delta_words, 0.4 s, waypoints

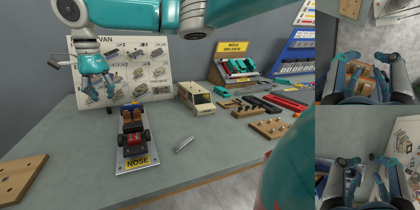R -190 160 326, 0 100 0, 35 0 94, 43, tips 0 -28 123, 28 0 123, 0 28 123, -28 0 123. L -392 11 -60, -1 100 0, 98 1 -19, 44, tips 0 29 123, 29 0 123, 0 -28 123, -29 0 123. Base. Head -41 32. Camera 251, 0 53 85, 100 0 0

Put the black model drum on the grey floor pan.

R left 4 down 31 away 14 cw 1 open 1t500500500i500500500m500500500r499500500 L away 1 open 1t500500500i500500500m500499501r499500500 B500500500
